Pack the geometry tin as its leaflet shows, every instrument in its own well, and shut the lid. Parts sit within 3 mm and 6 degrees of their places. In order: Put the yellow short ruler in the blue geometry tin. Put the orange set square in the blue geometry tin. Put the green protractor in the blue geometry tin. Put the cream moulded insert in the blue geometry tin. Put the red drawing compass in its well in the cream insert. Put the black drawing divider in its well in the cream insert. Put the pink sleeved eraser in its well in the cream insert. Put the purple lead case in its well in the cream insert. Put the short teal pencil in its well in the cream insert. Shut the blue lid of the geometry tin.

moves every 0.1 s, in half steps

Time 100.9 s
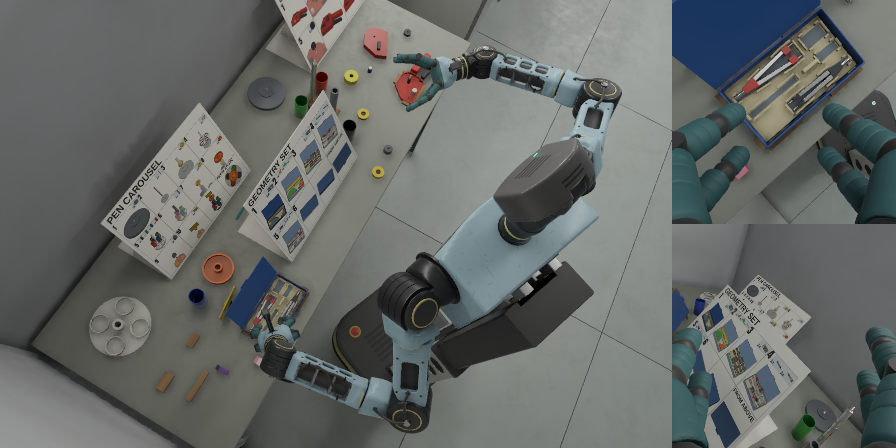C570 R574790456405508469468459586112t519434631i519566631m481566631r481434631e686764431 L494854302493590543594491534053t519535631i519465631m481465631r481535631e573798256

L469544415530408535500
L470546419525412536500
L475540433518424534500
L481532449511442528500
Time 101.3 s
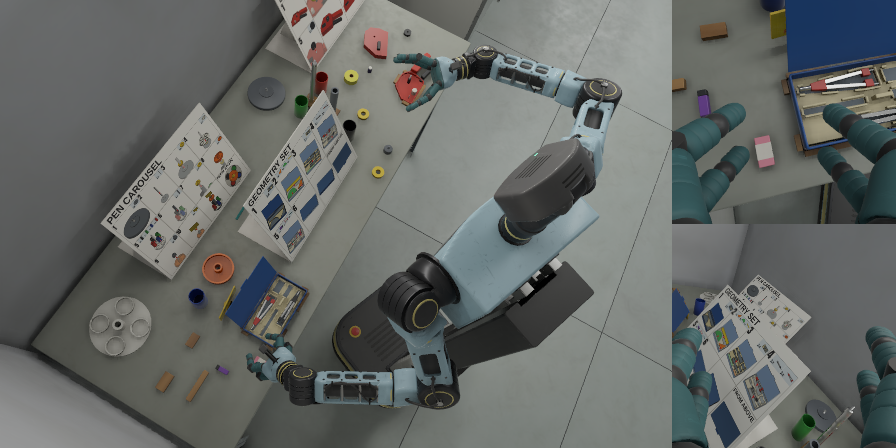C570 R574790456405508469468459586112t519434631i519566631m481566631r481434631e686764431 L487862288450576542562497578053t519535631i519465631m481465631r481535631e588801268

L489520470505464518500
hold
L500506494
hold
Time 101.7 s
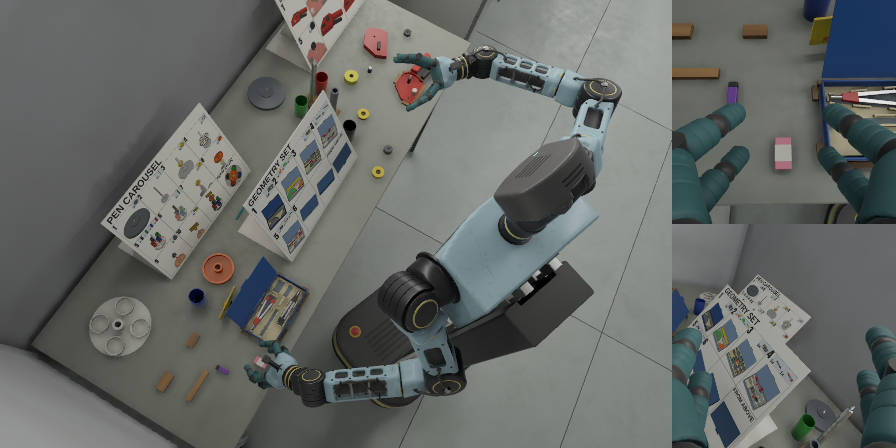C570 R574790456405508469468459586112t519434631i519566631m481566631r481434631e686764431 L486864284439570535550500587053t519535631i519465631m481465631r481535631e591802274

L501502498500498500500
hold
hold
hold
